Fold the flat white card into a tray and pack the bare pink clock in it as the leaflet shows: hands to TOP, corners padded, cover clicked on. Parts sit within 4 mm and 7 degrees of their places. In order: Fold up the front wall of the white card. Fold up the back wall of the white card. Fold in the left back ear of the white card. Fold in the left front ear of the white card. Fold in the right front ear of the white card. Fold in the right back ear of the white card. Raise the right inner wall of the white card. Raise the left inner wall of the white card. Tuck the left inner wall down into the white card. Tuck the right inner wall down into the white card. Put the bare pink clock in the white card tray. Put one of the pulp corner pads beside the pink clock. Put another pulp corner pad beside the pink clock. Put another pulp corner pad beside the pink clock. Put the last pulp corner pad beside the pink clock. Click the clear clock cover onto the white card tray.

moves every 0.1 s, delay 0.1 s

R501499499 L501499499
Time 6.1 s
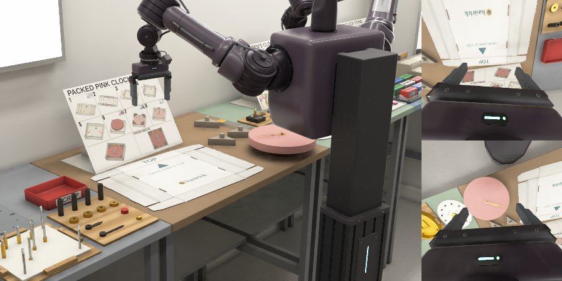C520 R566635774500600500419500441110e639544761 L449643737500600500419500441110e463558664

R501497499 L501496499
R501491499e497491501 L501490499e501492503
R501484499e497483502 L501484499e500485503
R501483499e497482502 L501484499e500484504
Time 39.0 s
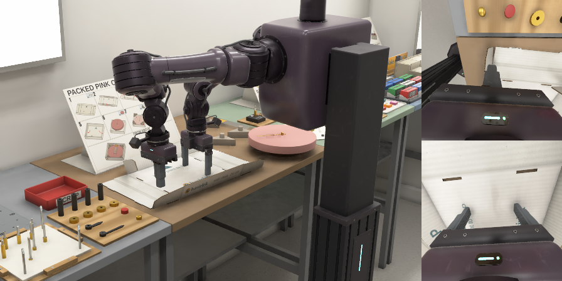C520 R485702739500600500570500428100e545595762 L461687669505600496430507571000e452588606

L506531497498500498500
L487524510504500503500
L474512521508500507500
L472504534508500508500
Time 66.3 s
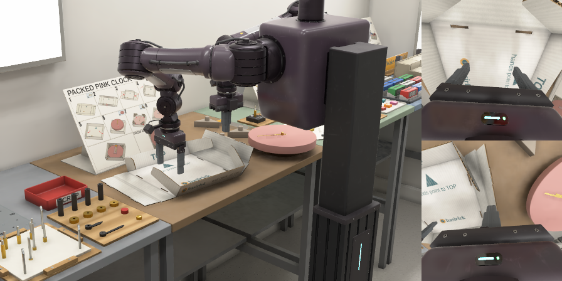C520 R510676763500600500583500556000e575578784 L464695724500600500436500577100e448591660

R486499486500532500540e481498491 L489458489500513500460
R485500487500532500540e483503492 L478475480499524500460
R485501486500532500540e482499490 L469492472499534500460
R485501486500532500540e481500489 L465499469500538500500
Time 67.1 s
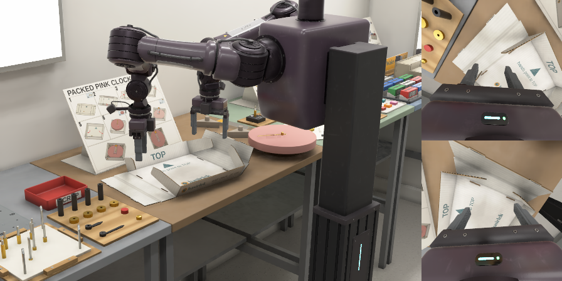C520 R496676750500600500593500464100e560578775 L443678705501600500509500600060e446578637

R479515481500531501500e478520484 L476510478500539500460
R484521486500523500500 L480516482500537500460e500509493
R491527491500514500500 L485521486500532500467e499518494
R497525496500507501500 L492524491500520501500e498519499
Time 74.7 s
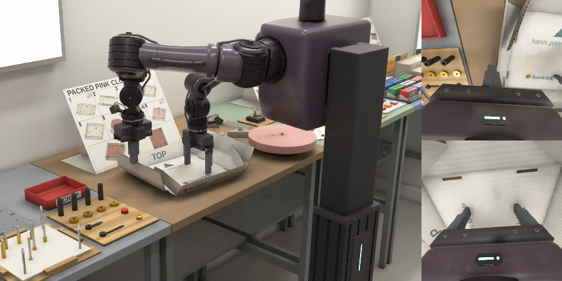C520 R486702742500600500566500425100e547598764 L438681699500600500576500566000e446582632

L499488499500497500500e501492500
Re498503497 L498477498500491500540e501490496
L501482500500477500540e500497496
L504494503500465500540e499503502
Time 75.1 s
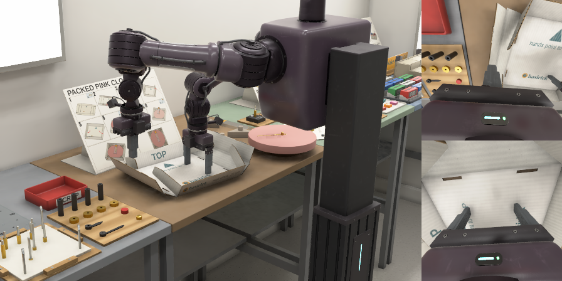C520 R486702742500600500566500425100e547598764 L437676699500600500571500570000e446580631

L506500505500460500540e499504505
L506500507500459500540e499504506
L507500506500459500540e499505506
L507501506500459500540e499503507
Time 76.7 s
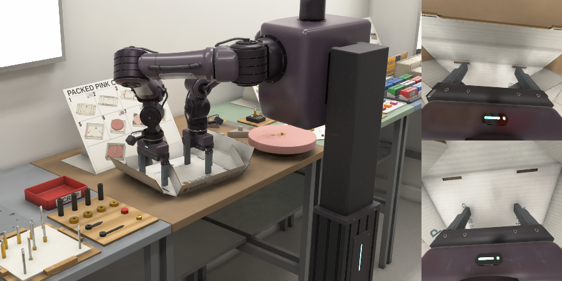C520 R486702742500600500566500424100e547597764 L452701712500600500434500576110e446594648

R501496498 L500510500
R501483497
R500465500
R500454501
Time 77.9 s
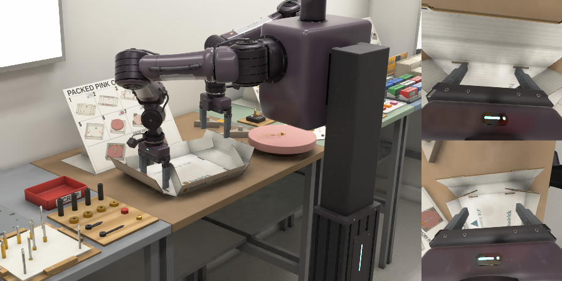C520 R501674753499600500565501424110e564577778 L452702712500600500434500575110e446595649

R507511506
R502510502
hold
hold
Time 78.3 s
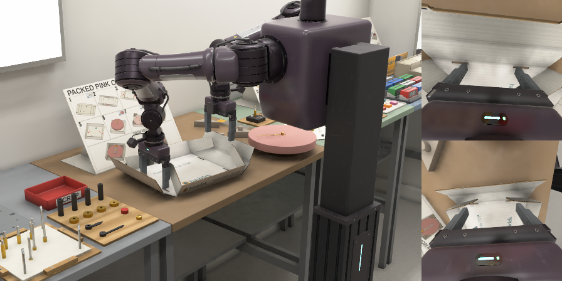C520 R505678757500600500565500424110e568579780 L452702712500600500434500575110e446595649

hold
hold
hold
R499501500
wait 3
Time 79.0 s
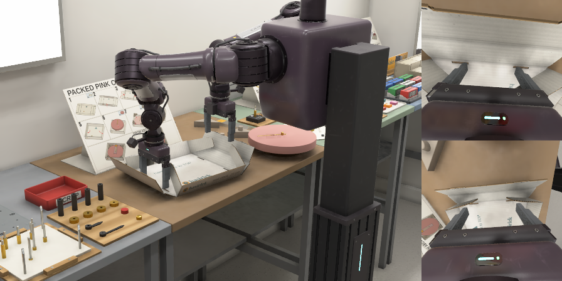C520 R504678757500600500565500424110e568580780 L452702712500600500434500575110e446595649

R501505503
R503510505500499500500
R502513504
R500515501500500500470
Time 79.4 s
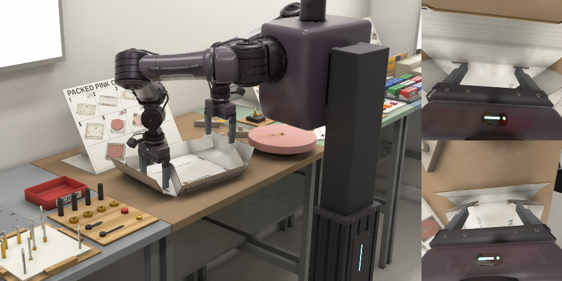C520 R505681758500600500566500425110e568581781 L452702712500600500434500575110e446595649

R497514497e492505496
R495512494500500500465
R493513492
R492514492 L500508499
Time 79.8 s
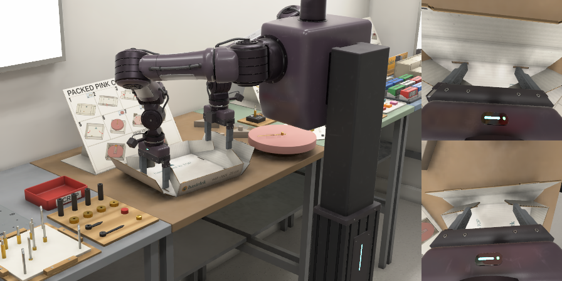C520 R503686757500600500566500425089e565583779 L452702712500600500434500576110e446595649

R492514493 L499503497
R493513494 L497496494
R496512496 L492490491
R498511498499500500508 L490487491
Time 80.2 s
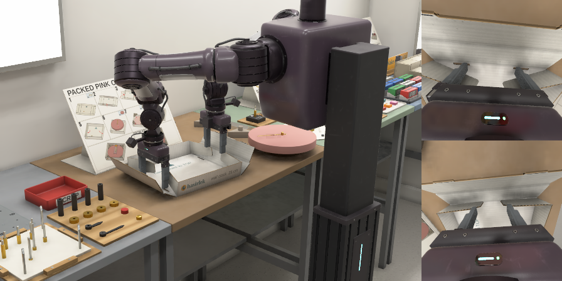C520 R501690754500600501566501425068e562586777 L451701711500600500435500576110e446595648

R499515499 L493491494
R500518499
R502519501
R504520503 L501498501
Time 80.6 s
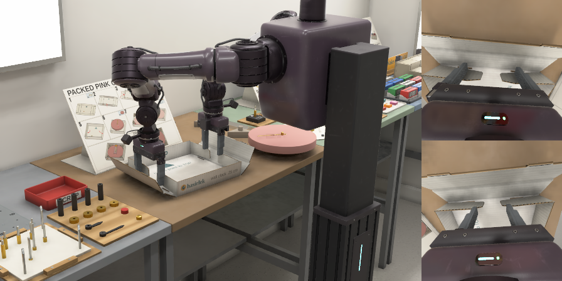C520 R499691753500600500566500425065e560587776 L449698708500600500434499575110e445593644

L501485501
L500470501
Re499507500 L499457500500504500500e499479491
L497453498500511500460
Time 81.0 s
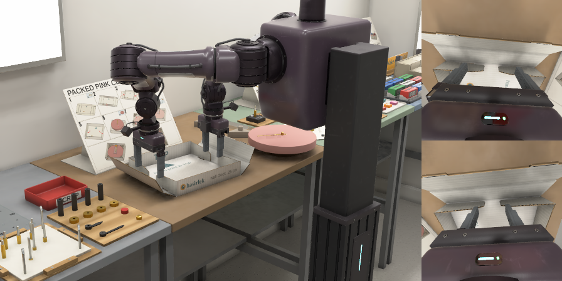C520 R499693753500600500566500425060e560588776 L449689708500600500435500576110e445590642

L494468494499524500460
L490486491499537500460
R503512502 L488497489499543500500
L487498490500543500460e501491493
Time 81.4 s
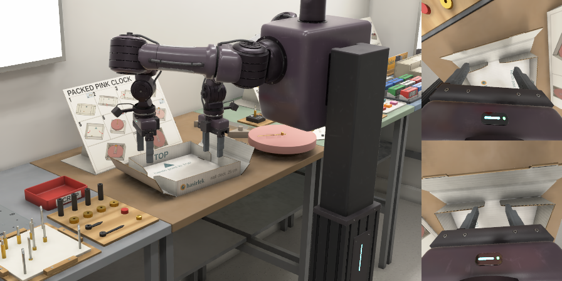C520 R499693753500600500566500425061e560588776 L445677705500600500473500596094e445583637

L488499490500543500460e501492493
L487498490500543500460
L485499487499543500460
L483498486500541500460
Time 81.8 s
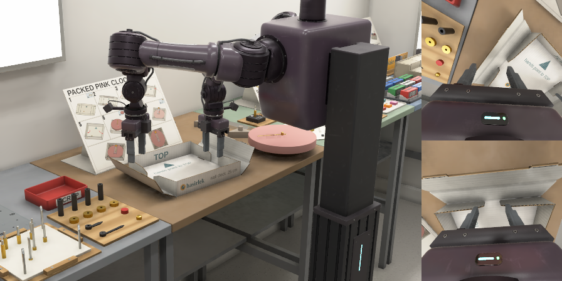C520 R499693753500600500566500425061e560588776 L440677701500600500529500596070e446580633

L483500485500533500460
L484500486500525500460
L491504492500514500469
L497507498
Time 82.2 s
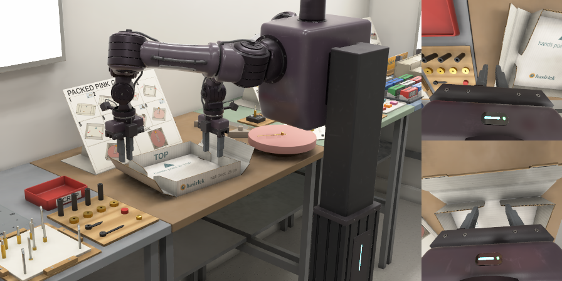C520 R499693753500600500566500425061e560588776 L432677693500600500574500567010e446579628

hold
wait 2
L501500501
hold
L501500502
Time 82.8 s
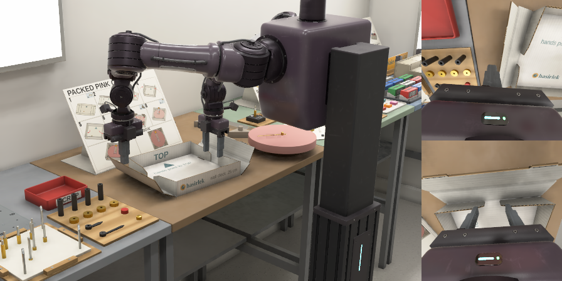C520 R499693753500600500566500425061e560588776 L432679693500600501575500566000e446580627

L501500502
hold
hold
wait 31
R503511502 L501512501499501501500e499501507
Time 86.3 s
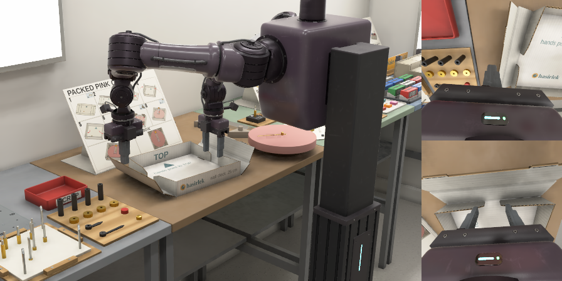C520 R499693753500600500566500425062e560588776 L432679694500600501575500566000e446580628

R503510502 L501524501e498505510
L501527501e498509510
L501525502e498509508
L505515505
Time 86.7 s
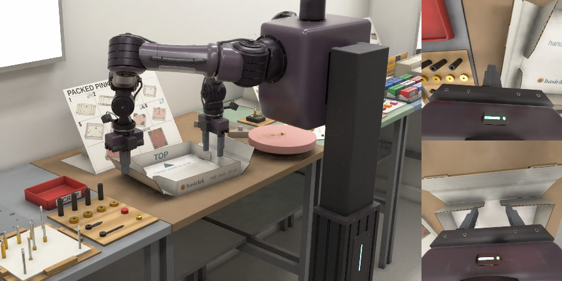C520 R499693753500600500566500425063e560588776 L432687694499600500576501565000e446582631

L509504509500500500540
L512496511500500500540
L512491511500500500540
L511486511500500500540
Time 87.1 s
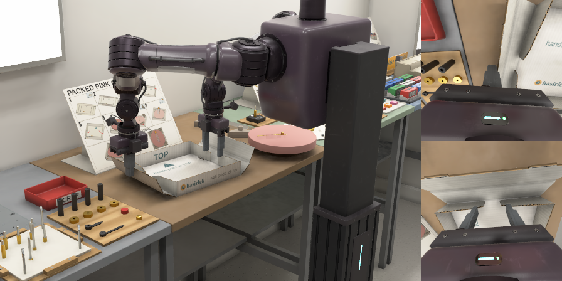C520 R499692753500600500566500425064e560587776 L435689697499600500576501566000e445583634

L510483510500500500540
L509484510500500500540
L510488510500500500540
L511494511500500500540
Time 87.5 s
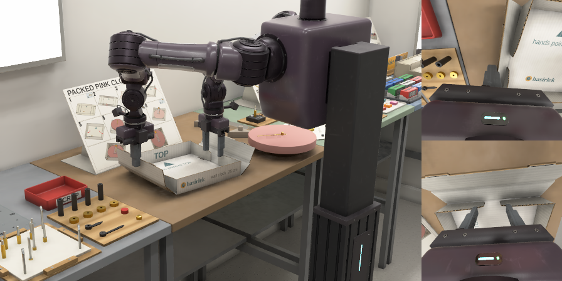C520 R499692753500600500566500425064e560587776 L440683701499600500576501565000e445581635

L511500511500500500540
L515506514500500500537
L518510517
L519513518e501504522
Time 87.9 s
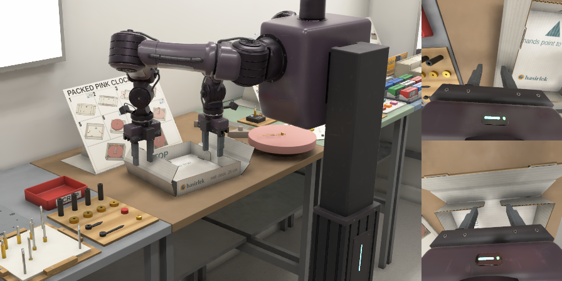C520 R499692753500600500566500425064e560587776 L444683705499600500575501566042e445581639

L518516516
L514516513
L513516512
L509515508
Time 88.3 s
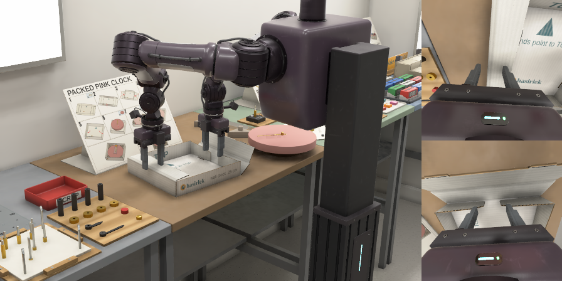C520 R499692753500600500566500425065e560588776 L452689711499600500575501566049e446584648

L505515504500500500492
L503515502
L502514502500500500489
L501515501
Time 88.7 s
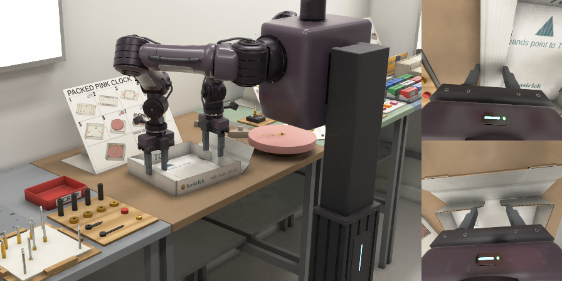C520 R499692753500600500566500425065e560588776 L454695713499600500575501566049e446587651

L504517503500501499494
L504518503
L504518502
hold
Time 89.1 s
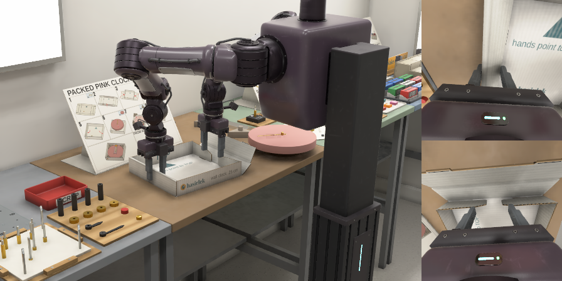C520 R499692753499600501566501425074e560588776 L453699713499600500576501565039e446589653

L503508501500500499490
L501505499500500500490
L499502499500500500490
L498502497500500500490
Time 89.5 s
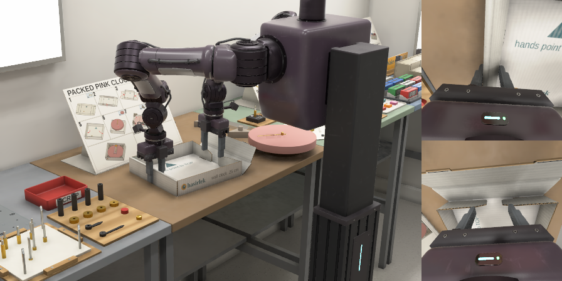C520 R499693754499600502566502425074e560587776 L453701713499600500576501565032e446590653

L497502497500500500490
L496501496
L497501496500499500490
L497501497499499501490
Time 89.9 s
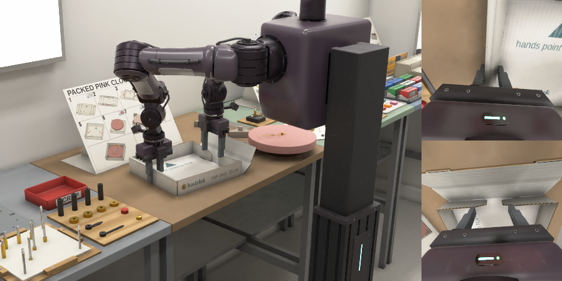C520 R499693754498600502566502425074e560587776 L453701713501600501576498565026e446590651

L497502497498500502490
L498502497498500502490
L498502498498500502490
L498502498497500503490
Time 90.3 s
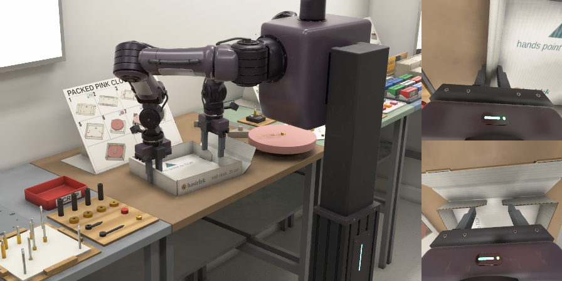C520 R499693754498600502566502425074e560587776 L452701712502600502576497565022e446590650

L498502498497500503490
L498502498498499502490
hold
L499502498498500502490
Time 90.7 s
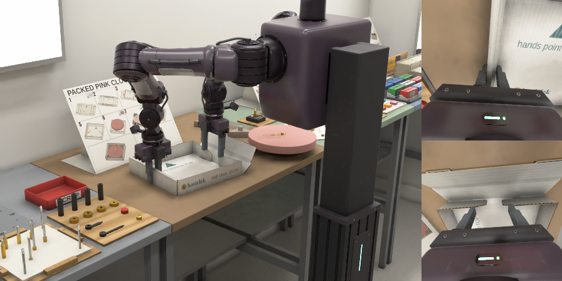C520 R499693754499600502566502425074e560587776 L452701712501600501576498565019e446590650

L499502498498500502490
L499502499498500502491
L500502499498500502491
L500502499498500502492
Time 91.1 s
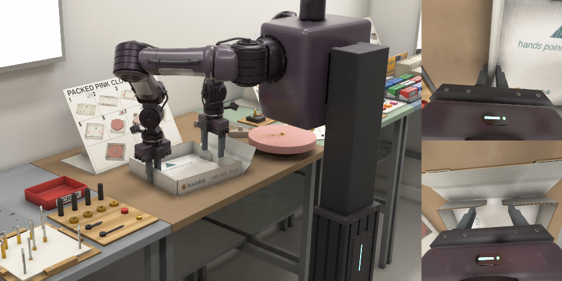C520 R499693754499600502566502425074e560587776 L452701712501600501576498565016e446590650

L500502499498500501492
L500502500499500501493
L501502500499500501493
hold
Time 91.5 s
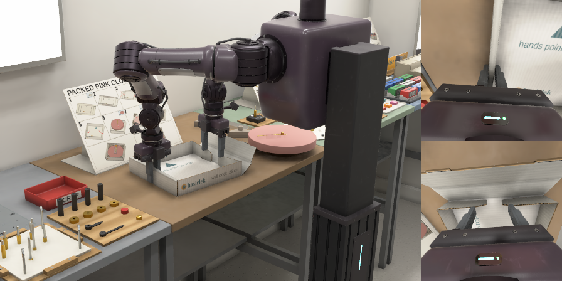C520 R499693754499600502566502425074e560587776 L452701712501600501576499565014e446590650

hold
hold
hold
hold
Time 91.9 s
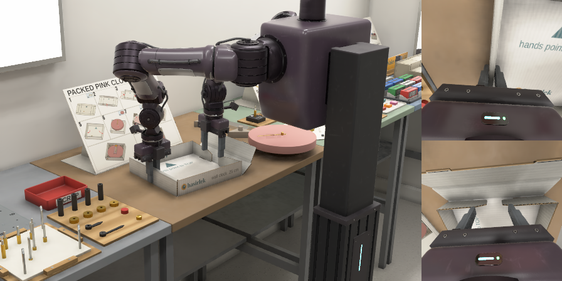C520 R499693754499600502566502425074e560587776 L451701711500600501576499565012e446590650

hold
L502502501
L502502501499500500495
hold
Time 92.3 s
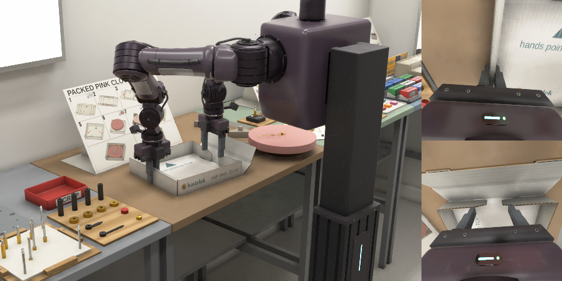C520 R499693754499600502566502425074e560587776 L451701711500600500576500565010e446590650

hold
hold
hold
hold
L501503500495500505500
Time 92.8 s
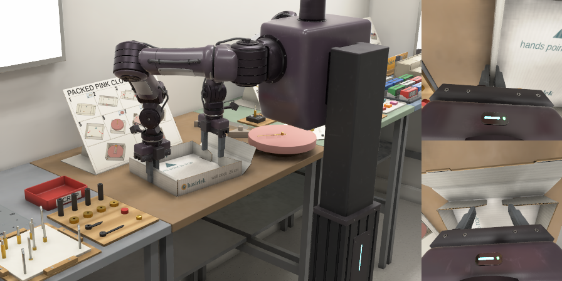C520 R499693754499600502566502425074e560587776 L451701711499600500576501565009e446590651

L499503498490500511500e507498533
L498503498486500515500
L498503497485500516494
L499503498489500512493
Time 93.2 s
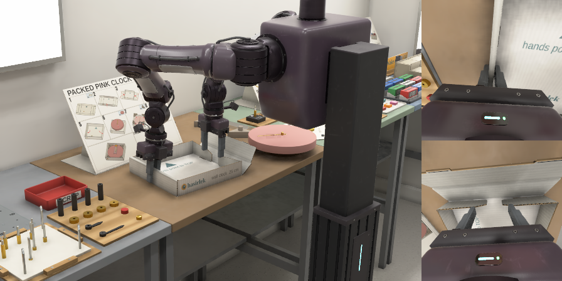C520 R499693754499600502566502425074e560587776 L451701711491599493575511565012e448589659

L500503499493500508521
L500502499
L500501499496500504500
L501498500499500500500
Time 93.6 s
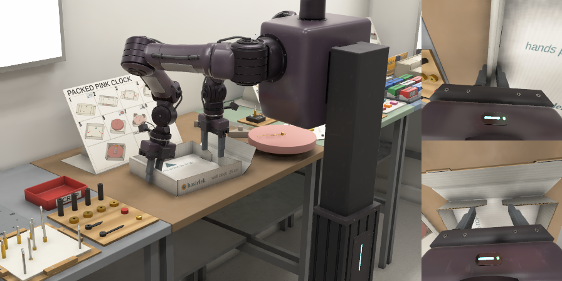C520 R499693754499600502566502425074e560587776 L450701710481597484573525563019e450590665

L505495503505500494500
L502488502507500492500
L500480501508500491500
L500475500508500490500
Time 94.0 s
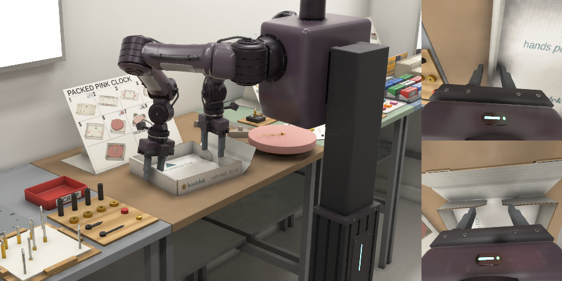C520 R499693754499600502566502425074e560587776 L451698711488599490575516564038e448588658

L499472499507500491500
L495480496504500495500
R504510500 L492492493
R502503498 L493503495
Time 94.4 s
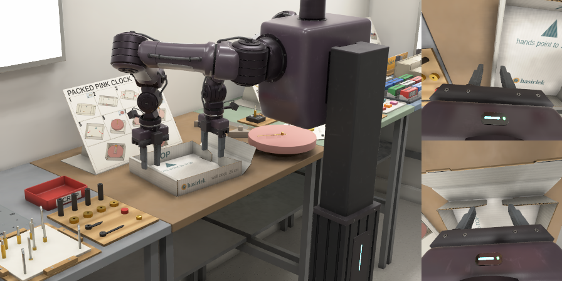C520 R499693754499600502566502425074e560587776 L449688709499600500576501565038e445583645

R500494496 L496510498
R500478495498499499500 L500514499
R502465498499497500460 L502515498
R507466504500486500460 L502516496
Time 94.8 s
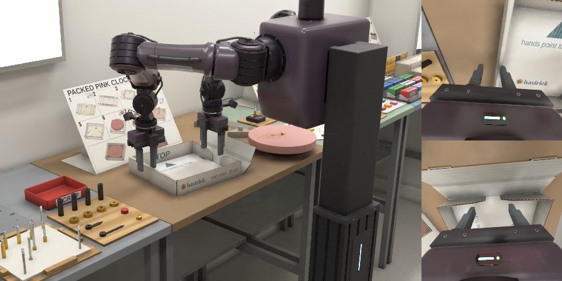C520 R498688753500600500566500425076e560585776 L447689709500600500576500565038e445584644

R510475509500473499460
R513486513500465499500
R514493514499462500500e513483504
R515496513499462500460 L501513496e500504506
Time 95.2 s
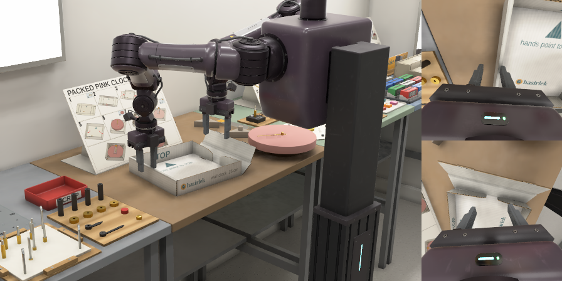C520 R503677756500600501588500453065e565576779 L447690709500600501576499565038e445585643

R515496513500462500460 L501511496e500503506
R515496513500461500464 Le500502507
R515497513500461500500
R518499515500463500500
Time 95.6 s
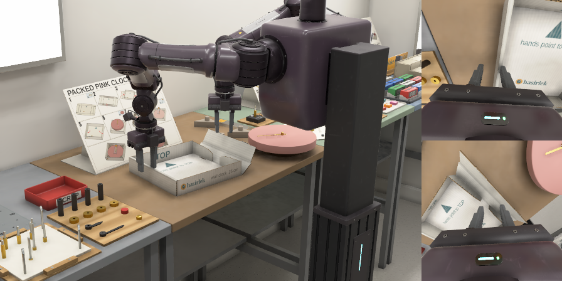C520 R509675761500600500600500510036e572569780 L447690709501600501576499565038e445584643

R519501516500466500500
R517503515500471500500e515500506
R514504512500479500500e513505506
R508506507501489500500e505505503
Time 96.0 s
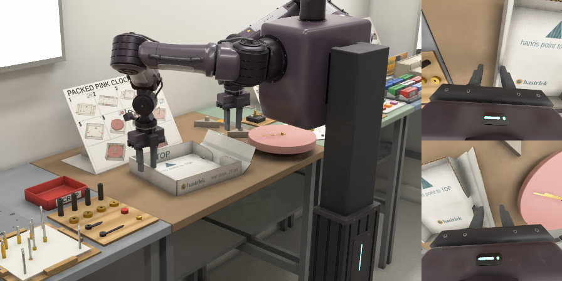C520 R516675767500600500585500553035e579566782 L447690709500600501576499565038e445584644

R502507502501496500500
R500505499
hold
hold
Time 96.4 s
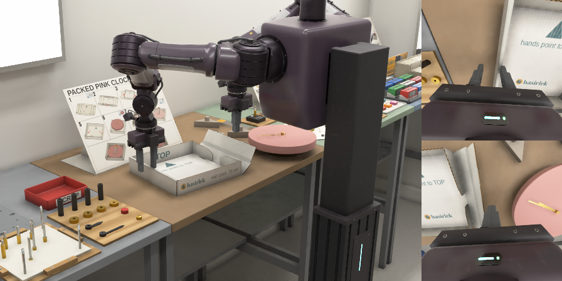C520 R519678770500600500575500566000e580568783 L447690709500600501576499565038e445584644

R500508500
R500517500500501500500
R500521500
R499519499500500500540
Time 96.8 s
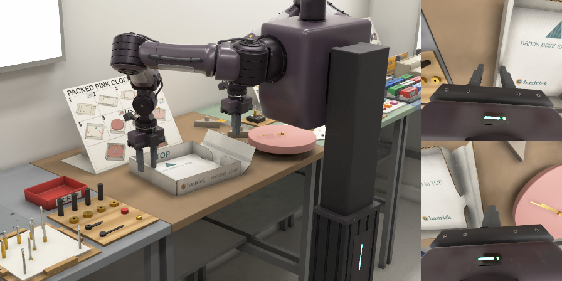C520 R519681770500600500576500565000e579570784 L447690709500600501576499565038e445584644

R495512496500500500540
R491503492500500500540
R490494491500500500540
R490488490500500500533
